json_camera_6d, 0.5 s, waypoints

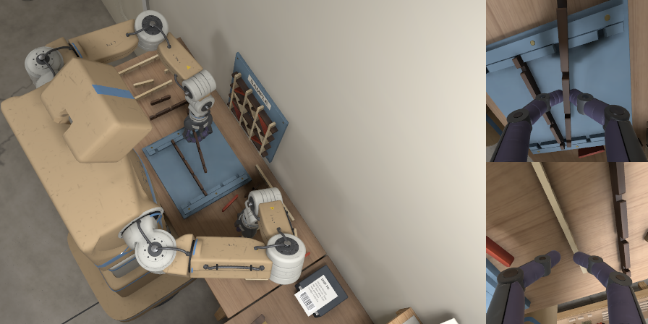R -10 231 1557, -23 41 88, 14 91 -39, 15, tips 0 -16 146, 0 15 146. L -156 -78 1635, -12 46 88, 94 -23 25, 2, tips 0 9 145, 0 -10 146. Base. Camera 2444, 10 -36 -93
{"right": {"position": [-0.010, 0.231, 1.557], "rotation": [0.964, -0.034, 0.263, 0.138, 0.912, -0.385], "gripper": 0.015, "thumb": [0.000, -0.016, 0.146], "index": [0.000, 0.015, 0.146]}, "left": {"position": [-0.156, -0.078, 1.635], "rotation": [-0.318, -0.856, 0.406, 0.940, -0.231, 0.250], "gripper": 0.002, "thumb": [0.000, 0.009, 0.145], "index": [0.000, -0.010, 0.146]}, "base": [0.000, 0.000, 0.000]}

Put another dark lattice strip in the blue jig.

{"right": {"position": [0.038, 0.297, 1.546], "rotation": [0.859, -0.320, 0.399, 0.447, 0.848, -0.284], "gripper": 0.015, "thumb": [0.000, -0.016, 0.146], "index": [0.000, 0.015, 0.146]}, "left": {"position": [-0.128, -0.024, 1.638], "rotation": [-0.539, -0.756, 0.371, 0.839, -0.442, 0.318], "gripper": 0.000, "thumb": [0.000, -0.011, 0.135], "index": [0.000, 0.019, 0.129]}, "base": [0.000, 0.000, 0.000]}
